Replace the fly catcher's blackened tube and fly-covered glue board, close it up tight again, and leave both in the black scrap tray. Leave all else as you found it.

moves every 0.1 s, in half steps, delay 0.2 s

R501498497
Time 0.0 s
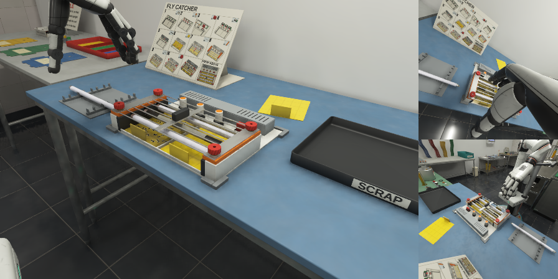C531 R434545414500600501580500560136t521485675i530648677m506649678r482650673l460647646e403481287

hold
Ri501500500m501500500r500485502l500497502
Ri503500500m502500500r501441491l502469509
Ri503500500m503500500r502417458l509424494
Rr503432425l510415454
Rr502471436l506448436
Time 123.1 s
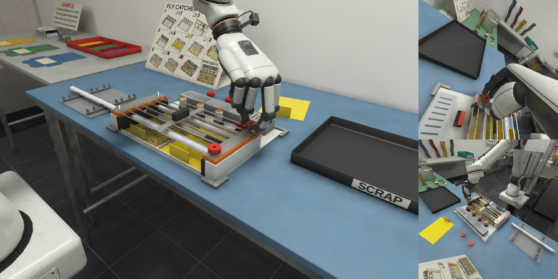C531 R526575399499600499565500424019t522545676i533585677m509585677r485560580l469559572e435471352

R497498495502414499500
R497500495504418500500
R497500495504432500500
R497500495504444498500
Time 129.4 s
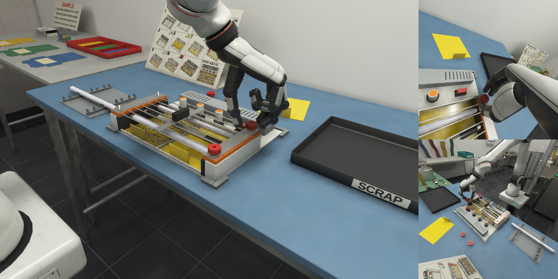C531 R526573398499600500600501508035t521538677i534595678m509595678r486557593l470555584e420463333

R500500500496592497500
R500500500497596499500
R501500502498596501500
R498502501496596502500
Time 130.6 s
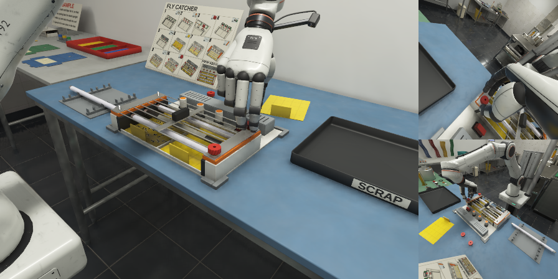C531 R526573398501600499454500411035t521538677i534595678m509595678r486557593l470555584e457489365

R499504498504562503500
R497502499504538503500
R497500499503520501500
hold
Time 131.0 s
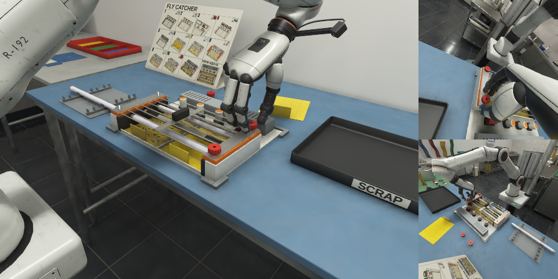C531 R526574398500600499414500448035t521538677i534595678m509595678r486557593l470555584e467497364

hold
hold
Rt500503500i500497500m500498500
Rt500508500i500492500m500492500
Rt500502500i500499500m499500500
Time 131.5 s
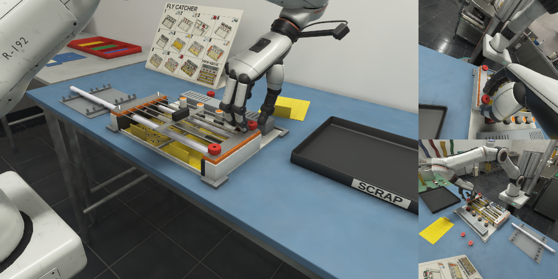C531 R526574398500600500412500453035t521538677i534595678m509595678r486557593l470555584e468497363

Rt500506499i500497499m499497499r500500498l501500499
Rt500503500i500496500m500496500r500500501l500500501
Ri500496500m500496500r500500501l500500501
Rt500497500i500496500m500496500
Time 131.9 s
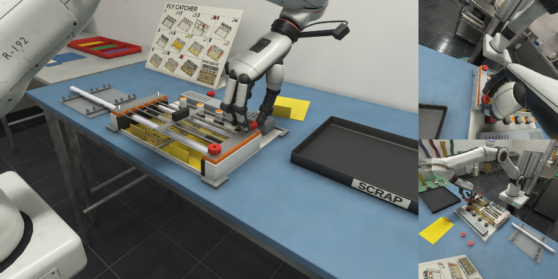C531 R526574398500600500412500453027t522543676i534590678m509591677r486557593l470555584e468497362

Rt500503499i500499500m500499500r500500499l501500500
Rt501509498i499497499m500497499r500501496l501501497
Rt501515496i499495498m500495498r500500496l501501496
R497500499500498500500i499494498m500495497r500500496
R497498499500482500500t501514496i499494498m500494497r500500496l501501496
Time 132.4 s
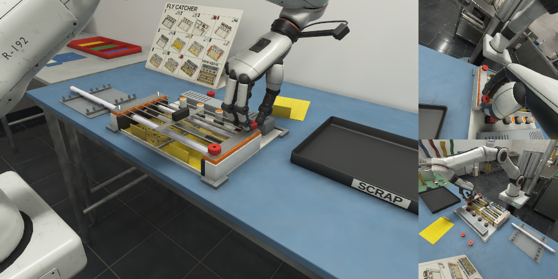C531 R526574398500600500412500453020t522545676i534586678m509587678r486557593l470556584e468497362

R497498499500462500500m500494498r500500496
R497498499500434500500r500501496l500501497
R496498497500412500500r500501496l500500497
R496498497498402501500r499501496l500501497
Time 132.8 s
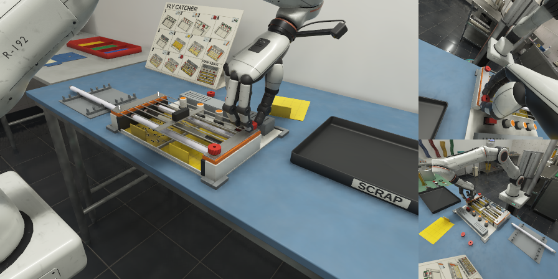C531 R526575399500600501419500441018t522547676i533585677m509586677r486557587l470557579e466496364

R497498499497400499500
R497498499499400498500t500514496r499501497l500501497
R496498497499400498500
R496498497499402498500
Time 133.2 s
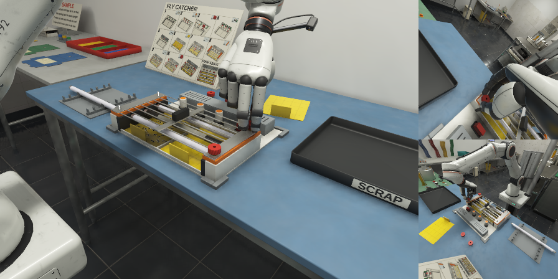C531 R526575399499600501477500403018t522546676i533585677m509586677r486558583l470558575e454487365

R496498497499402498500r500502499l500501499
R498498496500406500500
R498498496500406500500
R497498495502408499500
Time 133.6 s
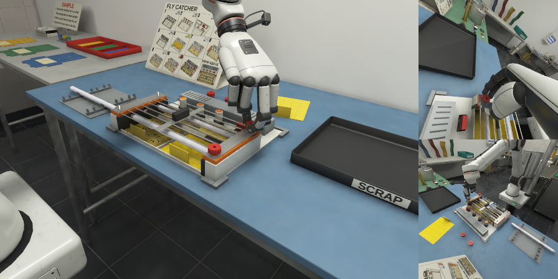C531 R526575399499600500549500413018t522546676i533585677m509585677r486559580l469559573e439473356

R495498496504410498500
R495500496504414498500
R495500496502420499500
R497500495503432501500
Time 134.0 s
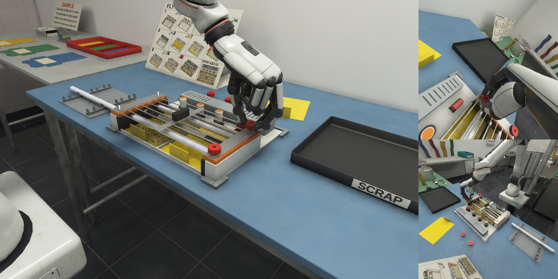C531 R526574399499600499594501466018t522547676i533585677m509586677r486560580l469560572e427465341

R498500496503444501500
R498500496504456498500t499512497r500501499
R498500496504464500500
R498500496503470501500
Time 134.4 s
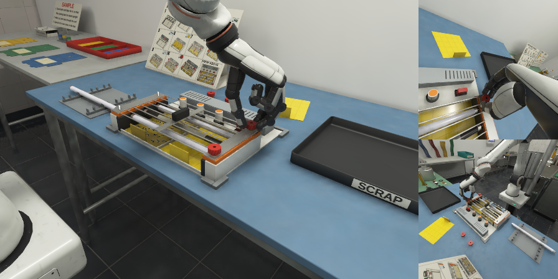C531 R526574398499600498598501519017t522547676i533586677m509586677r486560580l469560572e421463333

R498502496503472501500
R498502496503474501500
R498502496501476502500
R499502498501476502500
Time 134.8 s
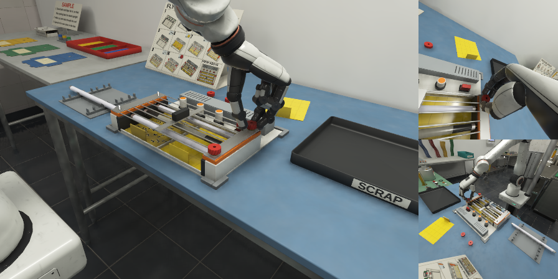C531 R526574398500600499591500543017t522548676i533586677m509587677r486561579l469560572e420463331

R499502498501474502500
R496502497501474502500
R496502497503472501500
R499502498503470501500
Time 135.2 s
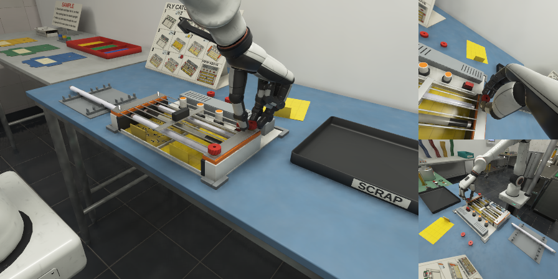C531 R526574398500600499581500559017t522547676i533586677m509586677r486561579l469560572e421463331

R499502498501466502500
R497502499501460502500
R497500499501456502500
R499500498502450504500
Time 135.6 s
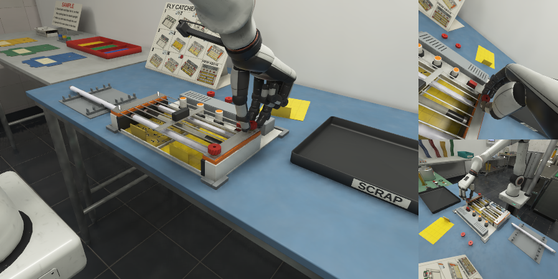C531 R526574398501600499565500576017t521548676i533586677m509587677r486561579l469560572e424464331

R499500498502442504500
R499500498502434504500
R499500498501428502500
R500500500502422504500
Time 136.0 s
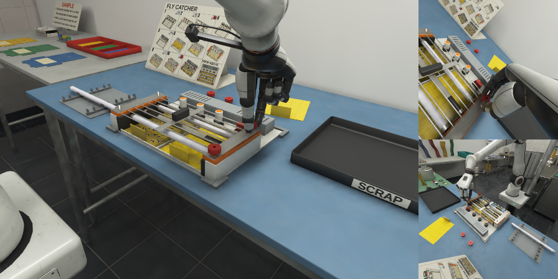C531 R526574398501600499531500595017t521547676i533585677m509587677r486561579l469560572e433466333

R500500500500418504500
R500500500500416504500
R500496500499422503500
R500496500499440503500
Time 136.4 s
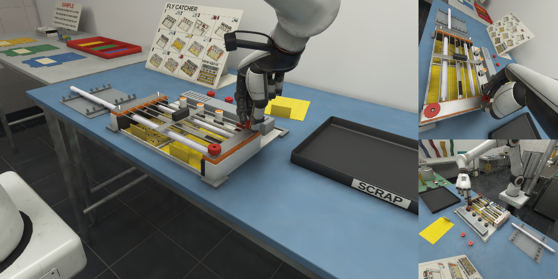C531 R526574398502600500473500596018t520547676i533585677m509586677r486561579l469560572e448472337

R498496501497462504500
R498498501497482504500t502513496
hold
hold
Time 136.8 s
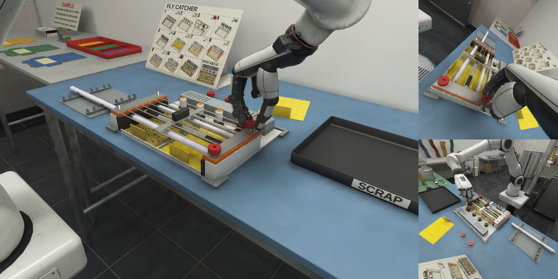C531 R526574398501600501432500574018t520547676i533585677m509586677r486561579l469560572e459480342

R497494499
R498488496
R498480496
R496476497500506500500
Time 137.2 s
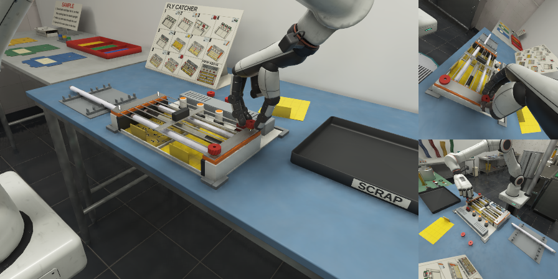C531 R526574398500600500431500572018t521547676i533585677m509586677r486561579l469560572e460481343

R497476499500526500500
R499476498500546500500
R500474496500562500500
R501474493501574497500
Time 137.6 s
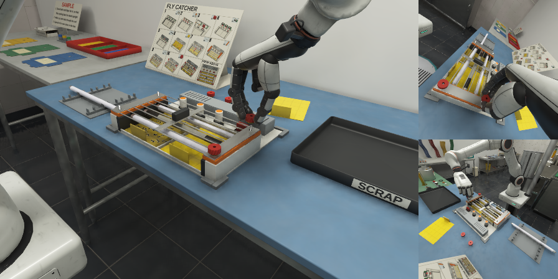C531 R526569398500600500437500578017t521547676i533585677m509586677r486561579l469560572e457479342

R506478485501578497500
R510482476501580497500
R511488471501578497500
R512492468500574496500
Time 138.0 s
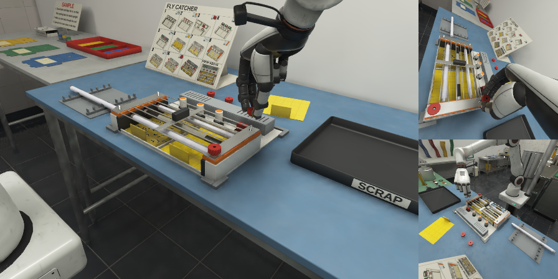C531 R527564396499600499484501599017t521547676i533585677m509586677r486561579l469560572e444470335

R514496467500568496500
R514496467500564496500
R515498469500558496500
R512498473498552496500
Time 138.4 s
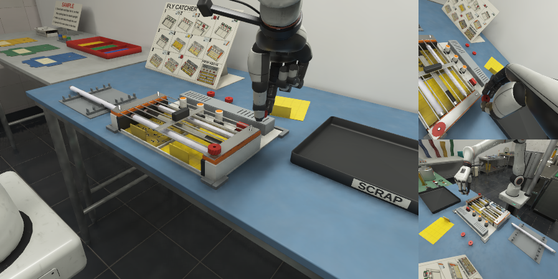C531 R530563390498600500539501592017t521547676i533585677m509586677r486561579l469560572e430465330

R510500476498546496500
R509500479498542496500
R508502482496540497500
R509502484496536497500
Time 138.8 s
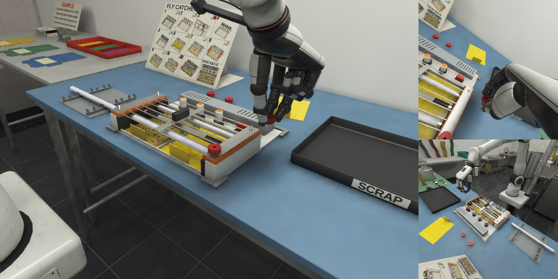C531 R533563384499600501572500569017t521547676i533585677m509586677r486561579l469560572e421463328

R507504484496532497500
R507504484499532498500t503513496i499495499m499493497
R507506487499532498500
R505508488497530499500
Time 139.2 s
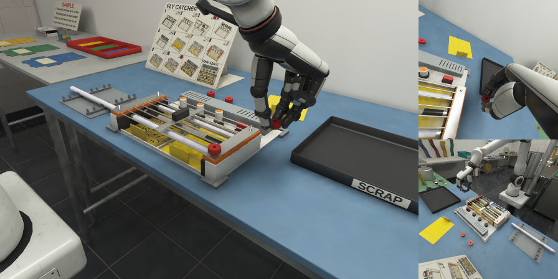C531 R535564380499600500589501546017t521547676i533585677m509586677r486561579l469560572e418462327

R505508488497530499500
R507510487497530499500
R505514488497532499500
R504518491499534498500t500512497i499493498
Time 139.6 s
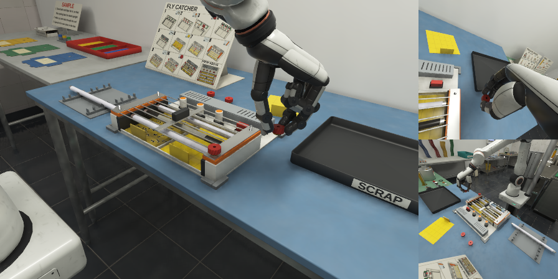C531 R536566377499600501597501524017t523548676i534586678m508586677r486561579l469560572e418462328

R504526491498536496500
R504534491496538497500
R503546494497540499500
R502556499497542499500
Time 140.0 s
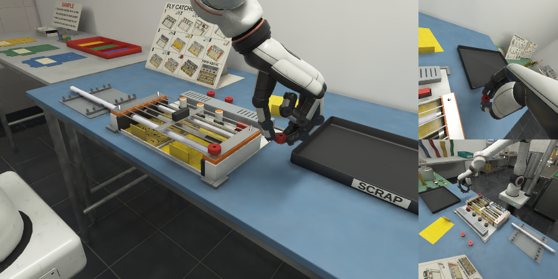C531 R537570375500600501600500498017t522548676i534586678m508586677r486561579l469560572e420463330

R500560500497540499500
R498556501497536499500
R498540501499526498500
R499528498499518498500
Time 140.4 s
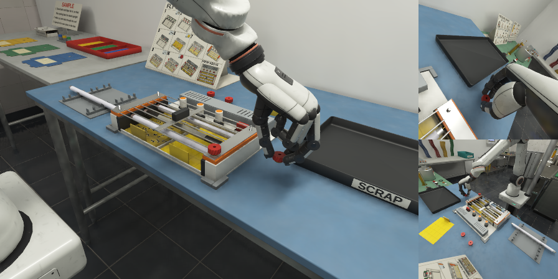C531 R538582374500600500595500467017t522548676i534586678m508586677r486561579l469560572e429465336

R499520498500514500500
R497516499498512501500
R498508501
hold
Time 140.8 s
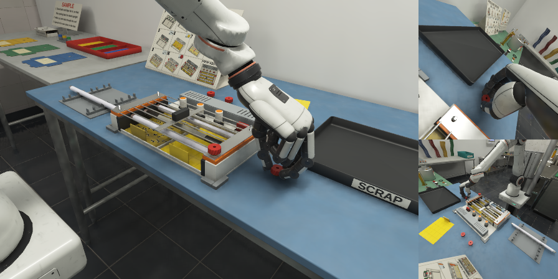C531 R538589374500600500588500452017t522548676i534586678m508586677r486561579l469560572e434467340

R499502498
hold
Rt500509497i499496498m500495498
Rt500503499i500499499m500498499
Rt500499500i500501500m500501500
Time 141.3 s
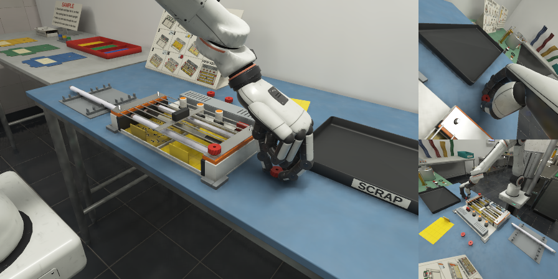C531 R538590375500600499587500450017t522547676i534585678m508586677r486561579l469560572e435468341

Rt500499500i500501500
Rt500498500i500502500m500502500
Rt500498500i500503500m500503500
Rt500494500i500507500m500506500r500499502l500499502
R499500498502498499500t500489500i500509500m500509500l500500504
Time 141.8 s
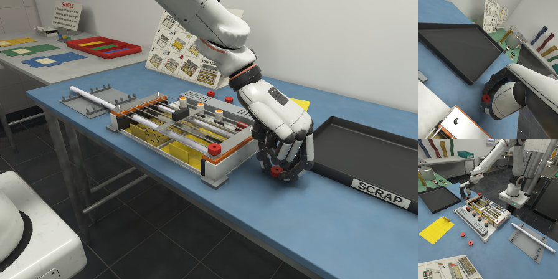C531 R538590375500600499587500450021t522545676i534587677m508588677r486561579l469560572e435468341

R499498498t500488501m501506501r500497508l500498505
R497488499t500490501m501503501r500498505l501497508
R498476501500502500500r500496506l501498505
R500458500500514500500t500501500r500498505
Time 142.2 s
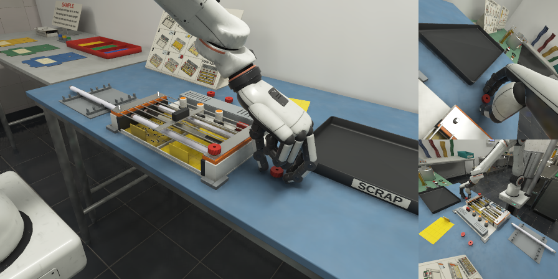C531 R538590374500600500587500451039t522536676i534596677m508596677r486559583l468559576e435468341

R499442498500528500500t500504500l501500502
R497424499498540501500r500500503l501500502
R493414499498550501500r500501502
R478420501498562501500r500501502l500499502
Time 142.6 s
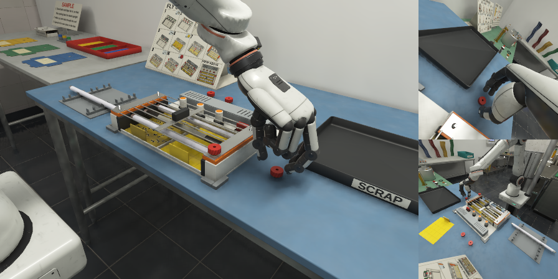C531 R538582374500600500581500442042t522533677i534597678m509597678r486556591l469557582e433467340

R461442499499570503500r500501502
R443464497499574503500
R431478495499580503500
R422490495499582503500l501500500
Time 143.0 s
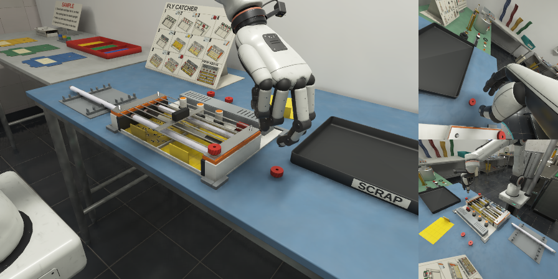C531 R533566374501600500548500412041t521535677i534597678m509597678r486557593l469556584e434468343

R417498495499582503500
R418504493497584504500
R425510493498584505500
R445524496500580504500
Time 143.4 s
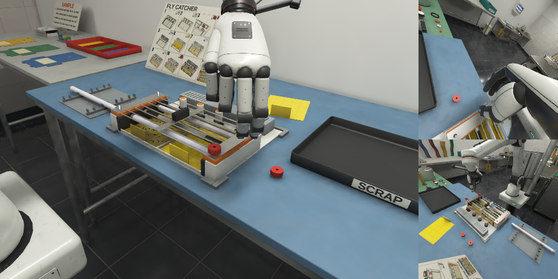C531 R517563373502600501489501401041t521535677i534597678m509597678r486557594l470556585e436469346

R466538496499574503500
R485542497500560504500
R494538497502546504500
R496528497501532502500
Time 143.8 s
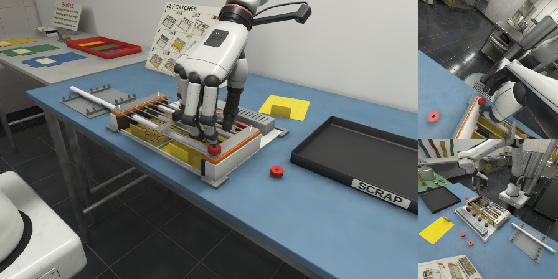C531 R505568373501600500435501424041t521535677i534597678m509597678r486557594l470556584e441471346

R499520498501522502500
R499510498503512501500
R499502498502504499500
hold
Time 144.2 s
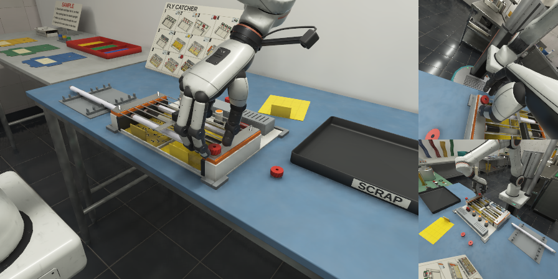C531 R504575373500600499417499445041t521535677i534597678m509597678r486557594l470556584e447474347

hold
hold
R499500498t500506500i500496501m500494500
R500500500t500512500i500491501m500488500
Rt500512500i500489500
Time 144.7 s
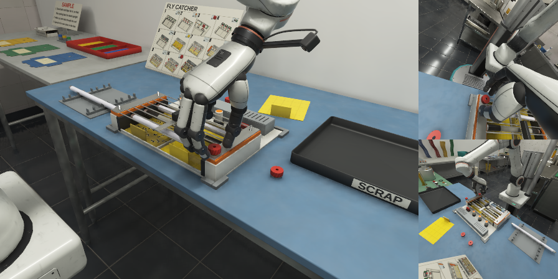C531 R504575373500600500416500446041t521535677i534597678m509597678r486557594l470556584e447474346

Rt500505500i500493500
Ri500498499m500498499
Rt500506498i499498499m500496498r500500498l500500499
Rt501512496i499495498m499493497r500500496l500500496
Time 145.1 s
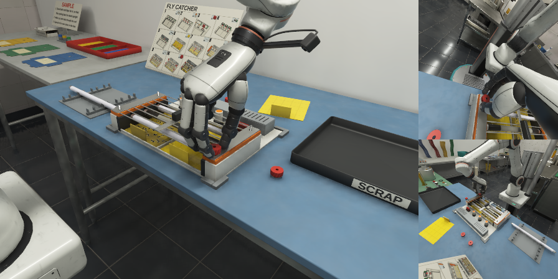C531 R504575373500600500416500446021t522545677i534587678m509587679r486557594l470556585e447474346

R499500498500498500500t501515495i499494498m499492496r500500496l501501496
R499498498500482500500t501511496i499495498m499493497r500500496l501501496
R499498498500464500500t500509497i499496499m500494498r500500496l501501496
R499498498500438500500r500500496
R499498498500414500500t500511497i499495499m500494498r500501496l500501497
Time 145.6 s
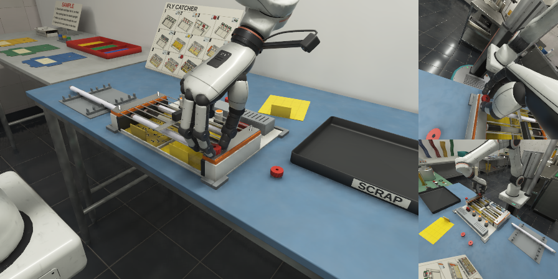C531 R505575373500600500419500441018t522547676i534586677m508586678r486557589l470556580e446474347

R499498498500406500500t500513497m500493498r499501496l500501497
R499498498500404500500t501514496i499494498m500492497r499501496l500501497
R499498498499404498500r499501497l500501497
R499498498499404498500r500502498
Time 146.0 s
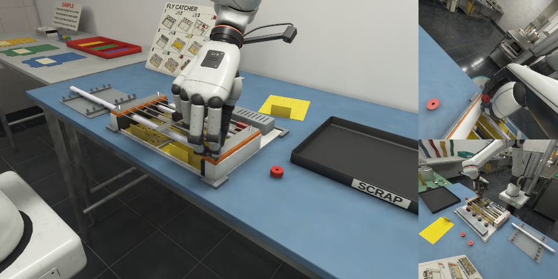C531 R504575373499600501464500407018t521546676i533585677m509586678r486557584l470558576e438470347

R499498498499404498500t501515496i500496499r500502498l500501498
R498498496502404499500
R498498496502404499500r499502499
R498498496502408499500
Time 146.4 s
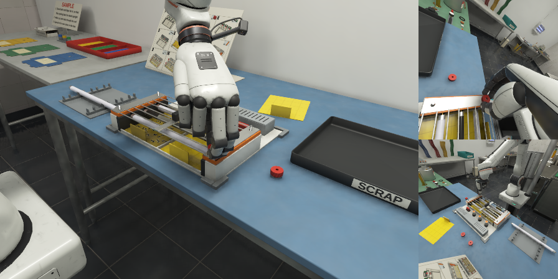C531 R504575373499600500537500407018t521546676i533584677m509585678r486559581l469559573e422464338

R498498496502410499500
R498500496502412499500
R498500496502424499500
R498500496504434498500
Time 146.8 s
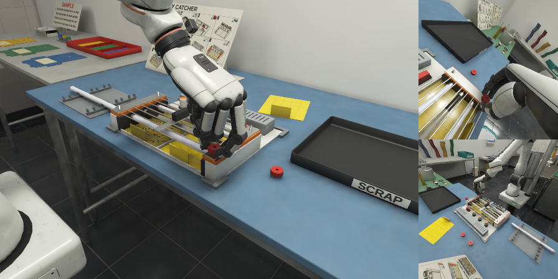C531 R504575373499600499590501456017t522546676i534585677m509585678r485561580l469559572e406462322

R498500496504446500500
R500500496503458501500
R501502497503468501500
R499502498503472501500
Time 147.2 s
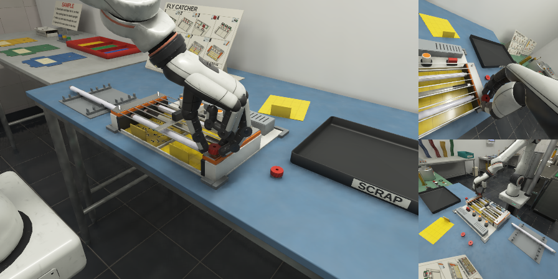C531 R504575372500600499600500507017t522547676i534586678m509586678r485561580l469559572e395463315

R499500498503476501500
R499502498503478501500
R499502498501478502500t499513496i498494498r500501499
R499500498501480502500
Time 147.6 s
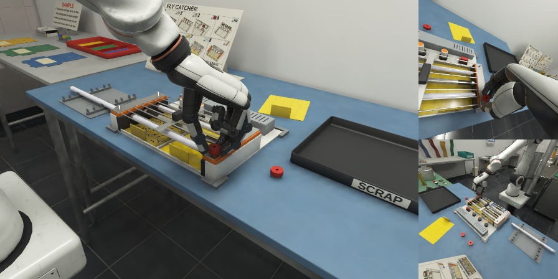C531 R504575372500600499595500531017t522547676i534586678m509586678r485561580l469559572e392464316

R500502500501480502500
R499502498501478502500
R499500498501478502500
R499502498501478502500
